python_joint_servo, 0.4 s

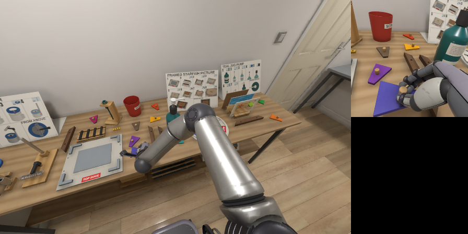R joints 103 6 43 105 33 64 5, 518 62 93, 40 49 -78, 76 -65 -2, 8, tips 13 28 105, 21 48 106, 5 49 105, -8 32 49. Torso joints 804. Base. Camera 129 -25 699, 67 -21 -71, -30 -95 0
arm.servo_j([1.792, 0.104, 0.748, 1.835, 0.576, 1.122, 0.087])
arm.gripper.move(0.008)
arm.move_thumb(0.013, 0.028, 0.105)
arm.move_index(0.021, 0.048, 0.106)
arm.move_middle(0.005, 0.049, 0.105)
arm.move_ring(-0.008, 0.032, 0.049)
torso.move(0.804)
base.move(0.000, 0.000, 0.000)

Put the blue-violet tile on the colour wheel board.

arm.servo_j([1.884, 0.302, 0.650, 1.936, 0.195, 0.721, -0.027])
arm.gripper.move(0.000)
arm.move_thumb(0.014, 0.036, 0.103)
arm.move_index(0.020, 0.044, 0.105)
arm.move_middle(0.005, 0.048, 0.104)
arm.move_ring(-0.008, 0.032, 0.050)
torso.move(0.805)
